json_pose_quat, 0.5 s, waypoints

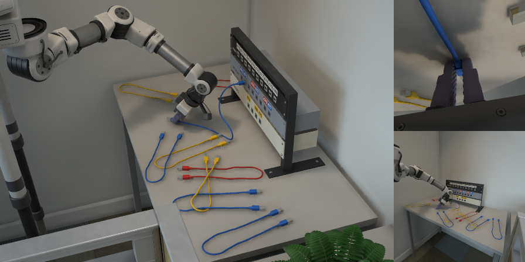R 690 118 17, -41 41 -81, -72 -70 1, 10. Base. Camera 298 -1448 1111, 23 78 -58, 95 -31 -4
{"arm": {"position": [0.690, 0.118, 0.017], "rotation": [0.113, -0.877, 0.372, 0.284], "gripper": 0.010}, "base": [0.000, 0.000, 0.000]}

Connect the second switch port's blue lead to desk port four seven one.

{"arm": {"position": [0.723, 0.119, 0.145], "rotation": [0.256, -0.753, 0.580, 0.178], "gripper": 0.000}}
